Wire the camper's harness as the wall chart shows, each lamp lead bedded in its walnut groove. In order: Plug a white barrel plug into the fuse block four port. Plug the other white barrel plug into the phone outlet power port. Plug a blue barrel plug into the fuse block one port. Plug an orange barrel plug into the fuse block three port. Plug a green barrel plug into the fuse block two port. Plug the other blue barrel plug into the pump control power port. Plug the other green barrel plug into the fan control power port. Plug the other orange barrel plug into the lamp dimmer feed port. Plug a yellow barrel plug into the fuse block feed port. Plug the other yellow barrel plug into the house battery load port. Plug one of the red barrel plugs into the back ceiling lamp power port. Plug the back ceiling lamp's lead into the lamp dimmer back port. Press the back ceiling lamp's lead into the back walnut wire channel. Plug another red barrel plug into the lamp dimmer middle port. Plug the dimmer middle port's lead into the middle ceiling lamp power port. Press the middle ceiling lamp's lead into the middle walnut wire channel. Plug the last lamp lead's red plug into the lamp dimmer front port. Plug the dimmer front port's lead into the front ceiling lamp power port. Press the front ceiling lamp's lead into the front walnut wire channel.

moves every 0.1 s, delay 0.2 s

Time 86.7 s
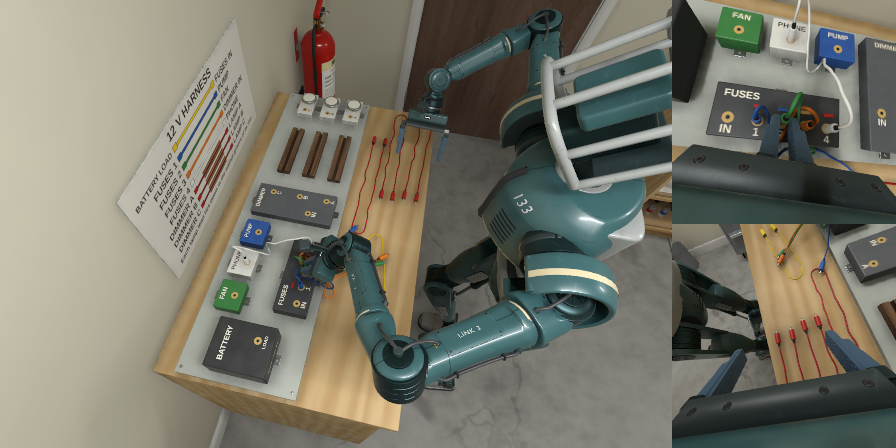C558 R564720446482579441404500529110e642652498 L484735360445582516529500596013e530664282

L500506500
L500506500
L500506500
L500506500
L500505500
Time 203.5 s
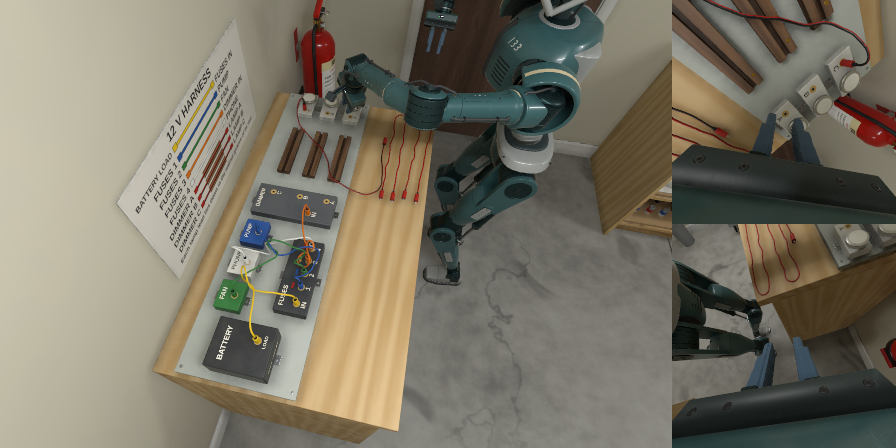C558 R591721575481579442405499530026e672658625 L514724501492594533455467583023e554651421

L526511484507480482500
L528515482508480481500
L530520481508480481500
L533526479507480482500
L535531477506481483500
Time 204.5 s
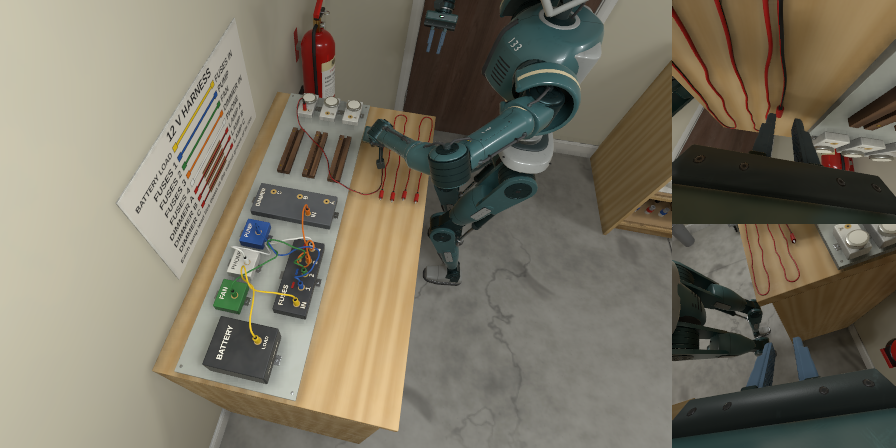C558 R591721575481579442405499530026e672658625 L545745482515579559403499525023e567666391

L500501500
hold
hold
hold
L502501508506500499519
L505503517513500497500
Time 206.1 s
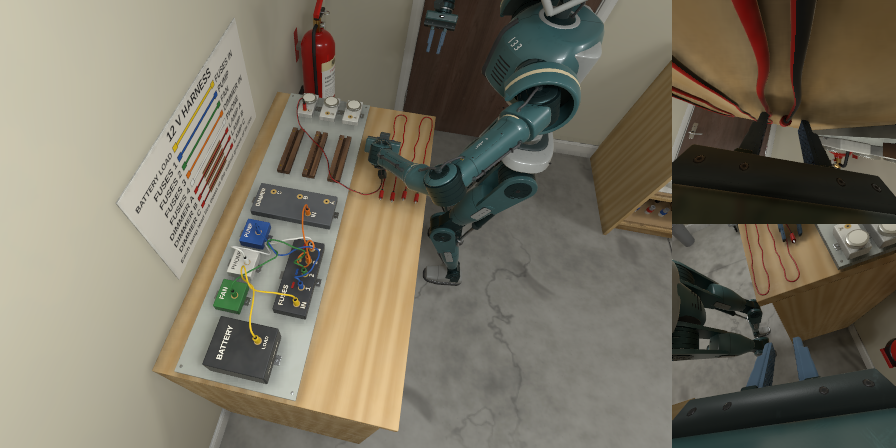C558 R591721575481579442405499530026e672658625 L548753493521557580403500525042e569685392

hold
L499499501
L499497501499499500460
L499497501500500500460
L500499500500500500464
L500500500
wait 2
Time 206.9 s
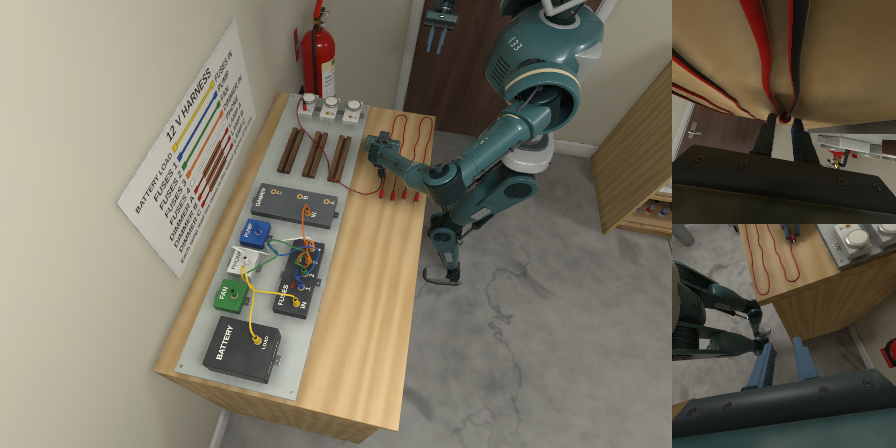C558 R591721575481579442405499530026e672658625 L548753494520557579403500525018e569685392

L500498500
L500487500
L500474500e499482494
L499458499500501501500e499473492
L498446498499502502500
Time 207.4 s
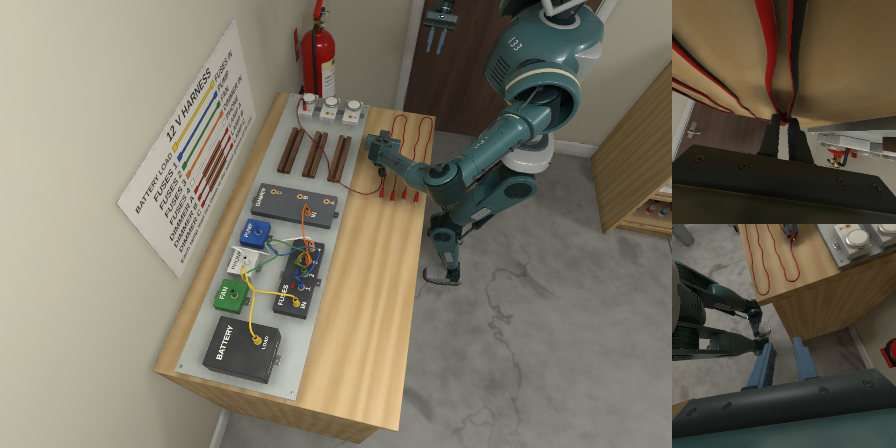C558 R591721575481579442405499530026e672658625 L548750494520557579403500524013e569683392

L492445492495505506500
L486448486492509511500
L479454481489512515500
L475461478487514518500
L472466476486515519500e497472506
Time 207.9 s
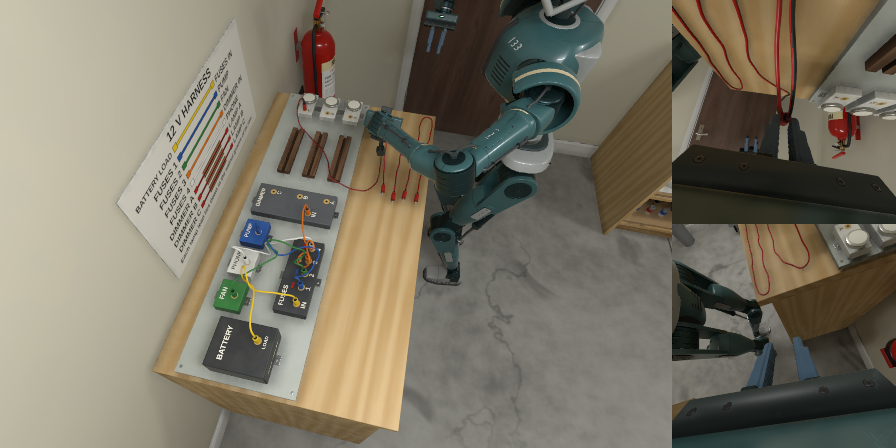C558 R591721575481579442405499530026e672658625 L544724490520565574405493532013e570667387

L471469475485515519500e497471508
L472470476485515519500
L472470476485515519500
L471470476486516519500
L470470476486515519500
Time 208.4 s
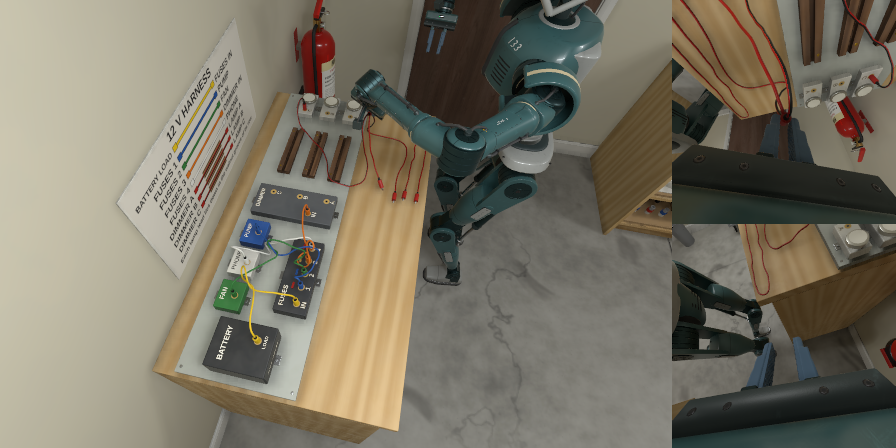C558 R591721575481579442405499530026e672658625 L530705477510587549424475560013e569652389

L470469476486515519500
L471468476485515519500
L470468475485515520500e504481504
L470468476486515520500
L469467476486515520500
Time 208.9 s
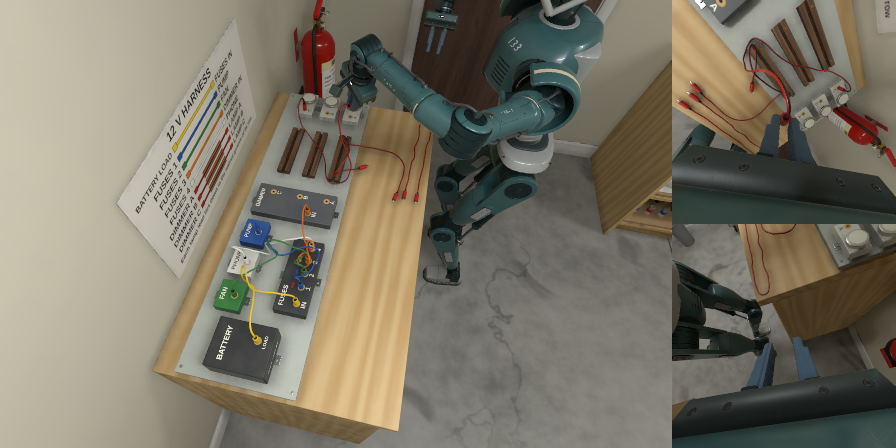C558 R591721575481579442405499530026e672658625 L513688463487596524455473585013e569642393

L469468477486514519500
L467471478486514519500
L465478478486514519500
L463502482489511516500
L463528488492508511500e494511501
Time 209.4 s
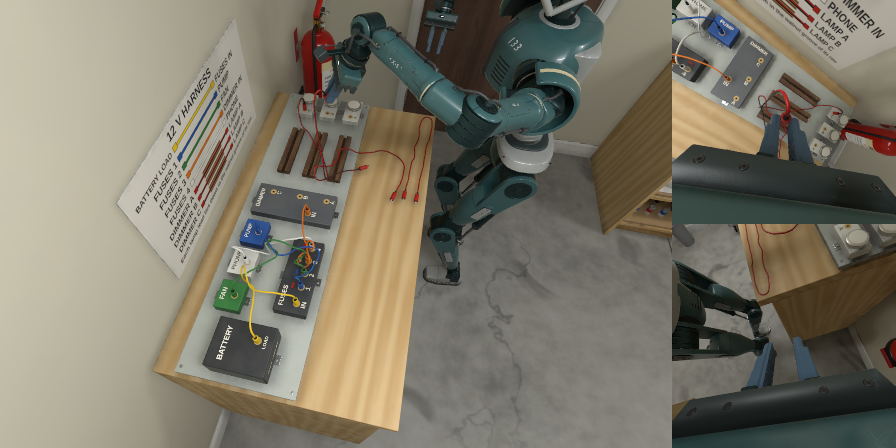C558 R591721575481579442405499530026e672658625 L496671450457590507490488599013e571636393

L467545494496504506500e491515504
L473552498e488518507
L476555500
L476556501
L477555500
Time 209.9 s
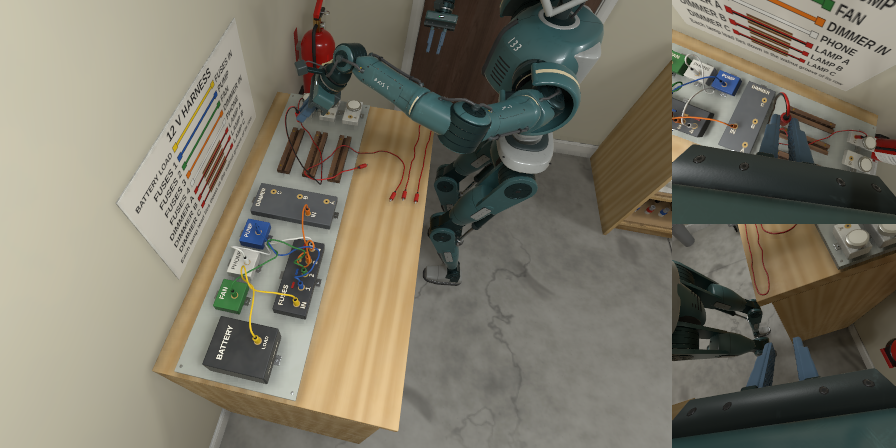C558 R591721575481579442405499530026e672658625 L478685444443582502504500600013e568642395

L478554498e486523515
L480551495e488521515
L482547491
L484541486
L486536482
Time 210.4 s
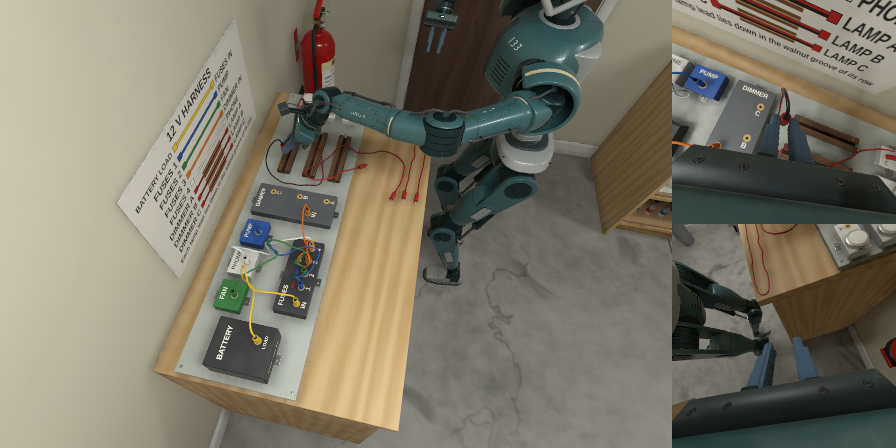C558 R591721575481579442405499530026e672658625 L466713443443582502504500600013e560654402

L488533480
L490529479
L492523482
L495516488
L497508494
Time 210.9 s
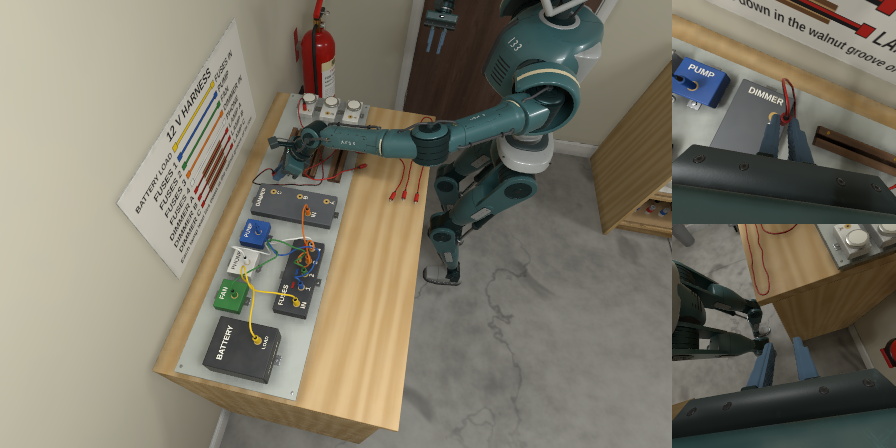C558 R591721575481579442405499530026e672658625 L458733433443582502504500600013e557667406

L499502498
hold
hold
hold
hold
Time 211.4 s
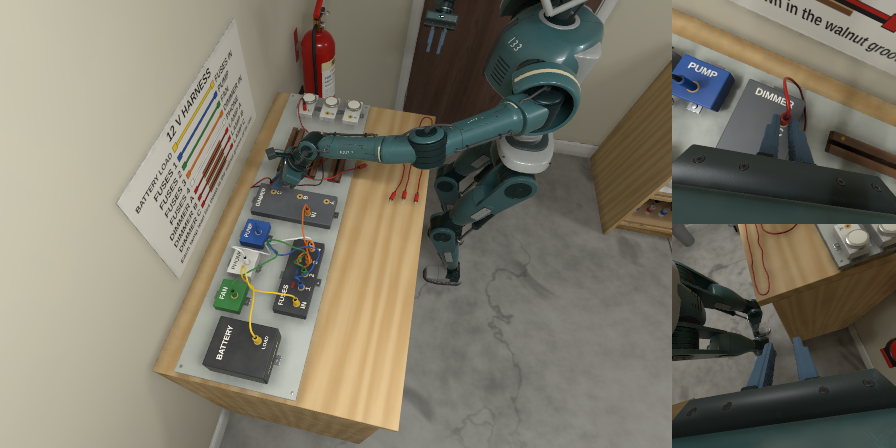C558 R591721575481579442405499530026e672658625 L457737430443582502504500600013e557670407

hold
L501505501
L502509503
L501510503
L500507501
L500505500
L500505500
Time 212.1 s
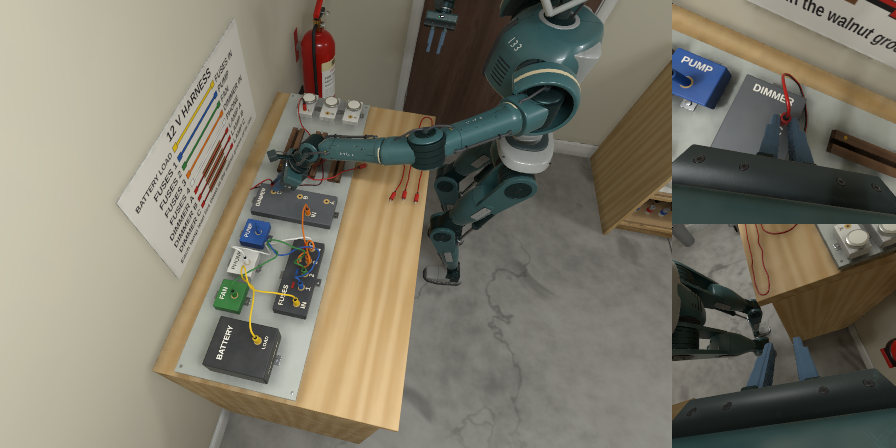C558 R591721575481579442405499530026e672658625 L457740431443582502504500600013e557671408

L498504500
L497505500
L498507500499500499500
L501509500499500498500
L502512500500500497500
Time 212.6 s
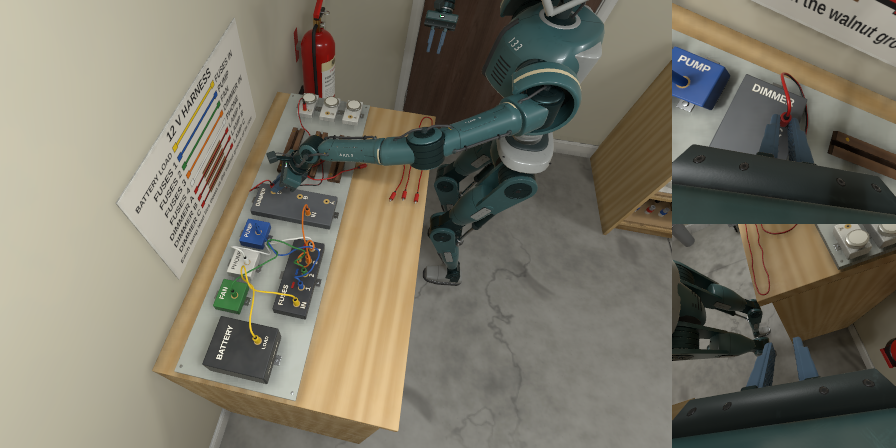C558 R591721575481579442405499530026e672658625 L456741431442582503504499600013e557673409

L502515500500500496500
L503517500
L504519500499500496500
hold
hold
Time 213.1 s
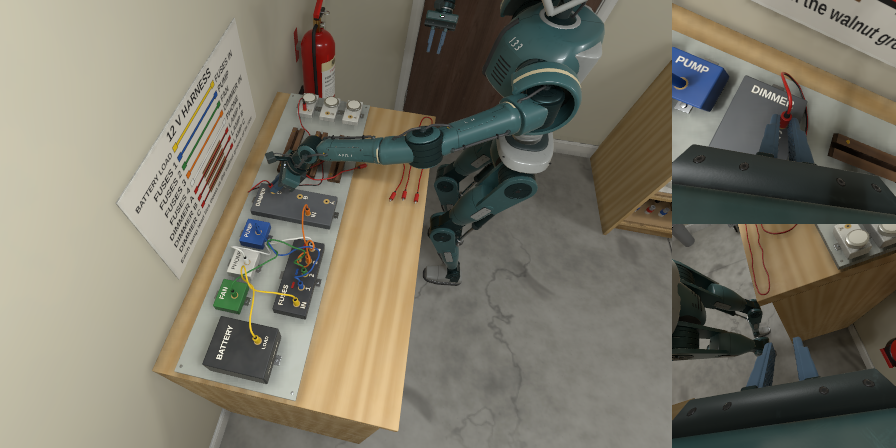C558 R592721575481579442405499530026e672658625 L456742431443582502503499600013e556674411

hold
L506517499
L506518499
L506519500
L506519500
hold
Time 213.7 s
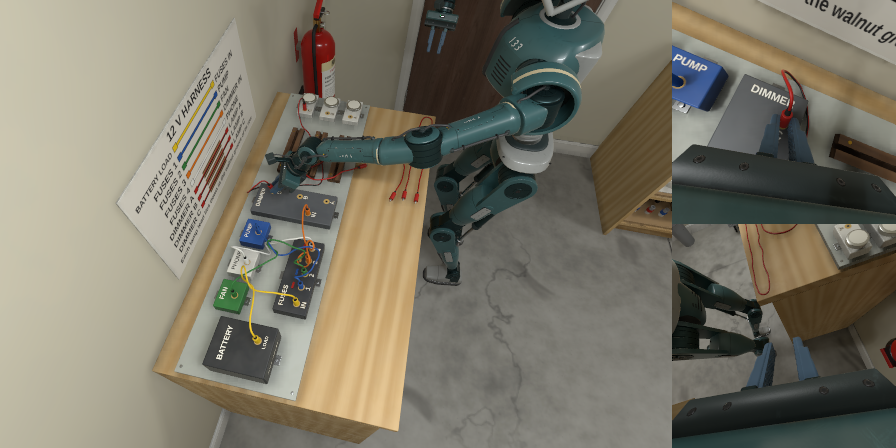C558 R592721575481579442405499530026e672658625 L456743431443582502503499600013e556675412

hold
hold
L503509499500500497500e499498503
L501503499500500500500e500495498
L500502499
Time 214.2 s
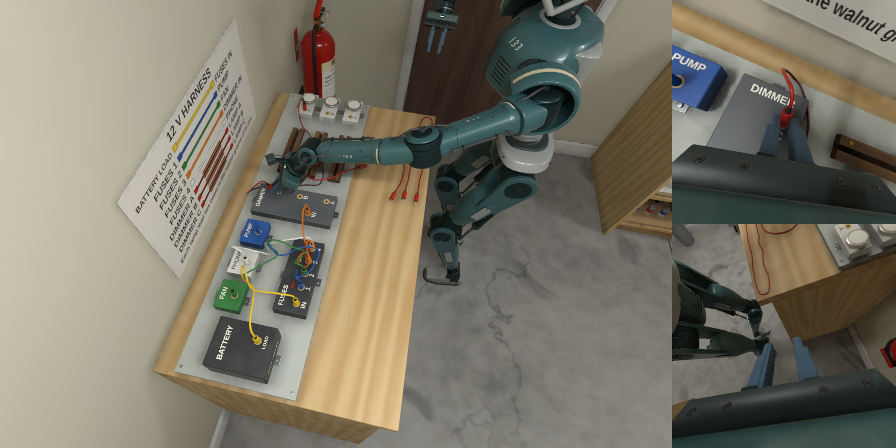C558 R592721575481579442405499530026e672658625 L455744431443582502503499600013e556674412

hold
hold
hold
L500501499500500500508
hold
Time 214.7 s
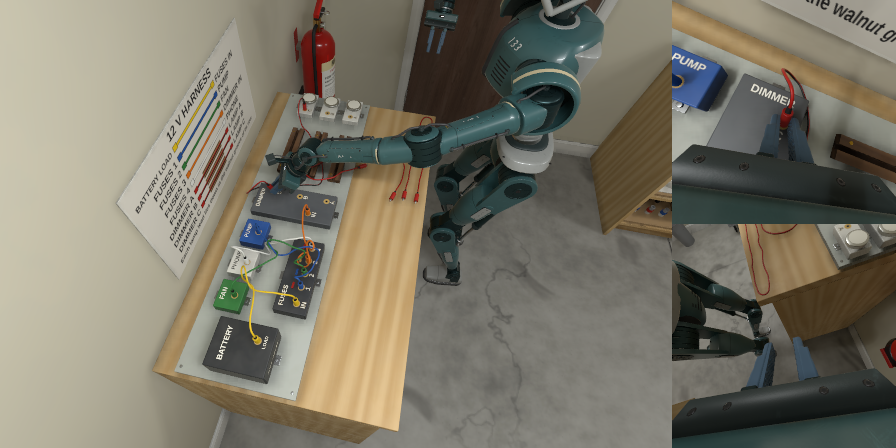C558 R591721575481579442405499530026e672658625 L455744431442582502503499600013e556674412

L502501499
L503501499
L504500500499500499508
L504500500
L504500500
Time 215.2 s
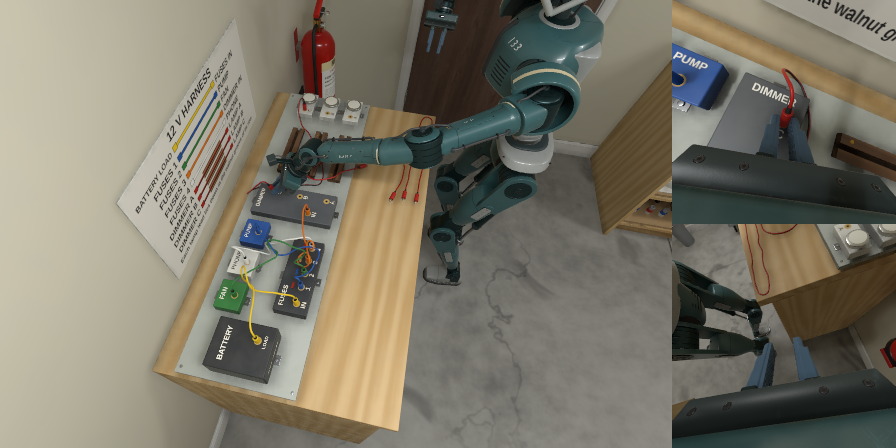C558 R591721575481579442405499530026e672658625 L456744430442582502503499600013e556673411

L503499500
L502499500
hold
hold
hold
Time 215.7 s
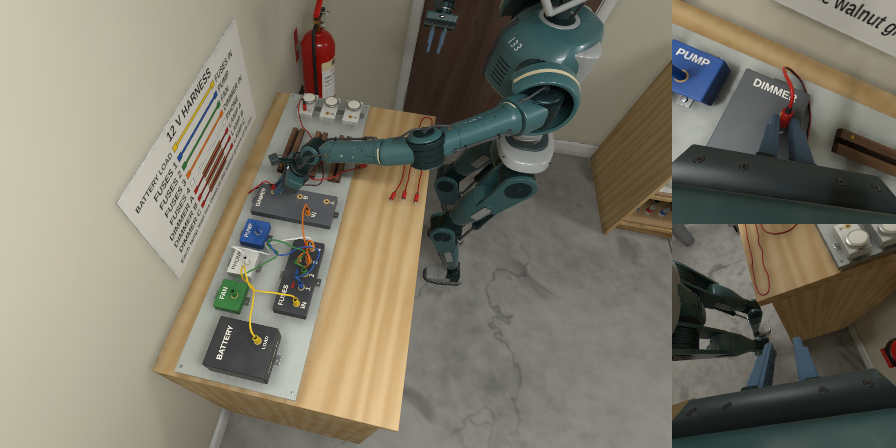C558 R591721575481579442405499530026e672658625 L458743430443582502503500600013e557672409

L499500500500500500490
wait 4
L500501500
L500503500
L500505500
L501507500
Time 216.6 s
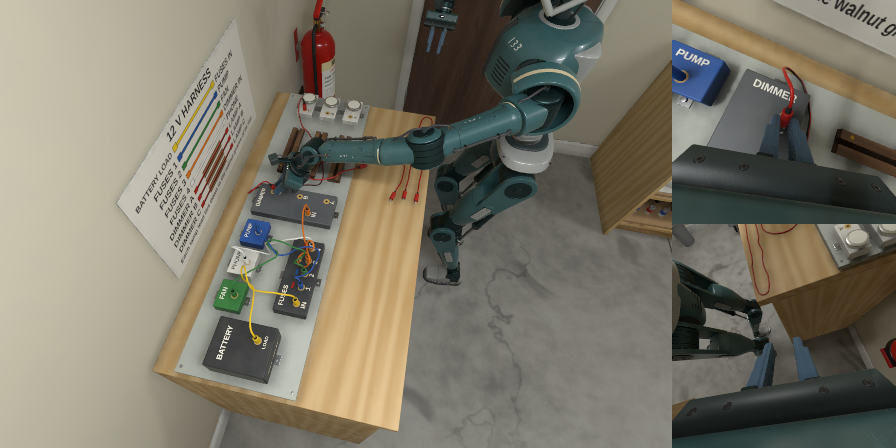C558 R591721575481579442405499530026e672658625 L458743430443582502503500600013e557672409

L501510500
L501513500
L502516500500501499500
hold
hold
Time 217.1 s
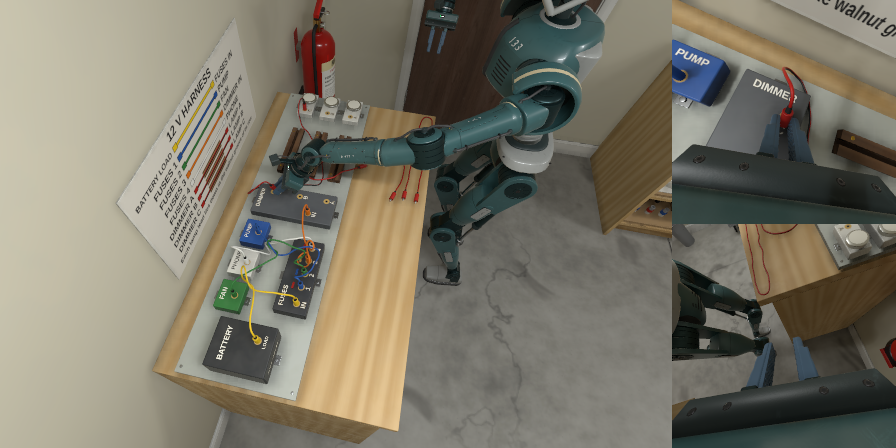C558 R592721575481579442405499530026e672658625 L458744430441581502503500600013e557673409

hold
L504513500
hold
hold
L504500500
